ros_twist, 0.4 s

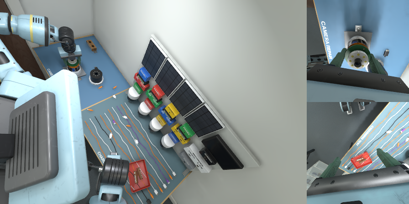R 430 -46 249, 0 0 -100, 0 100 0, 110. L 143 592 97, 1 1 -100, 89 45 1, 67. Base. Camera 385 -59 940, 29 45 -84, 95 -2 32

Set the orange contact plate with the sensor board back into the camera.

right_twist: {linear: {x: 0.000, y: 0.000, z: 0.000}, angular: {x: 0.00, y: 0.00, z: 0.00}}
right_gripper: {position: 0.110}
left_twist: {linear: {x: 0.001, y: 0.000, z: -0.020}, angular: {x: 0.00, y: 0.00, z: 0.00}}
left_gripper: {position: 0.055}
cmd_vel: {linear: {x: 0.000, y: 0.000}, angular: {z: 0.000}}
